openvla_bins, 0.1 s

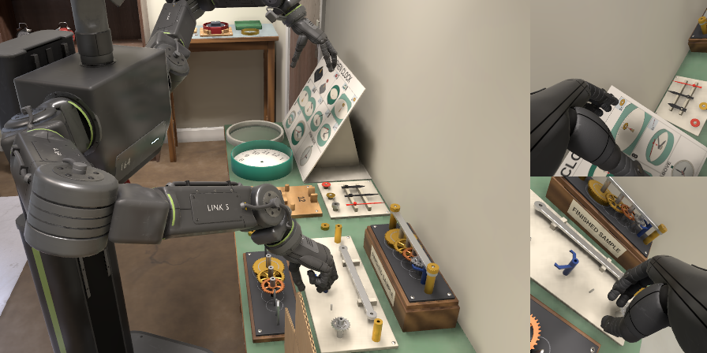R 80 193 905, 0 88 48, 99 -5 10, 18, tips 13 24 104, 20 55 105, 6 55 105, -9 34 55, -19 34 48. L 120 -282 1302, 0 88 48, -95 -15 28, 81, tips 13 10 103, 18 -89 104, 3 -90 105, -11 -90 102, -24 -88 86. Base. Camera 694, 0 -88 -48

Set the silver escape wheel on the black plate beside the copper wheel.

137 134 123 128 128 128 59 128 128 128 128 128 128 128 128 128 128 128 128 129 128 129 128 128 128 128 128 128 255 128 128 128 128 128 128 128 128 128 128 128 128 128 128 128 128 128 128
